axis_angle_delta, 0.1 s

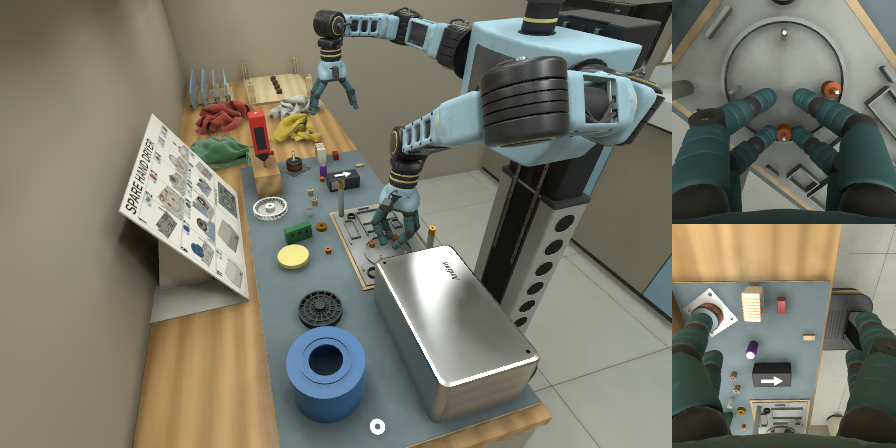R 372 -396 1043, -1 0 -100, -100 1 1, 112, tips 19 -66 131, 19 66 131, -19 66 131, -19 -66 131. L 372 88 900, 16 15 -98, 70 -72 0, 12, tips 19 15 131, 19 -14 131, -19 -13 131, -19 13 130. Base. Camera 655 659 1440, -20 -76 -62, -96 28 -3

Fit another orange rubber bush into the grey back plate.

right position: 0.0 0.0 0.0; thumb: 0.0 0.0 0.0; index: 0.0 0.0 0.0; middle: 0.0 0.0 0.0; ring: 0.0 0.0 0.0
left position: 0.0 0.0 0.0; gripper: 1.9; thumb: 0.0 0.3 0.0; index: 0.0 -0.3 0.0; middle: 0.0 0.0 -0.2; ring: 0.0 0.0 -0.1
base: 0.0 0.0 0.0
